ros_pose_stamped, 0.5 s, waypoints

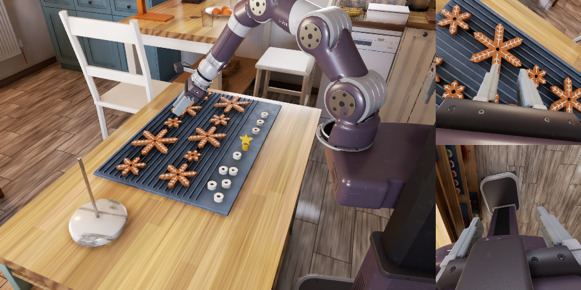R 256 -111 274, 0 0 -100, 0 -100 0, 94. L 327 672 138, -12 60 -79, 98 21 1, 33. Base. Camera -619 405 693, 80 11 -59, 14 -99 1
right_pose: {position: {x: 0.2564, y: -0.1107, z: 0.2738}, orientation: {x: 1.000, y: 0.000, z: -0.001, w: 0.000}}
right_gripper: {position: 0.0940}
left_pose: {position: {x: 0.3273, y: 0.6719, z: 0.1385}, orientation: {x: -0.594, y: -0.736, z: -0.209, w: 0.249}}
left_gripper: {position: 0.0330}
base: {forward: 0.0000, left: 0.0000, turn_left: 0.000}

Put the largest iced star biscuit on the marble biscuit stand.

right_pose: {position: {x: 0.2562, y: -0.1107, z: 0.2738}, orientation: {x: 1.000, y: 0.000, z: -0.001, w: 0.000}}
left_pose: {position: {x: 0.2912, y: 0.6951, z: 0.1290}, orientation: {x: -0.566, y: -0.757, z: -0.201, w: 0.258}}
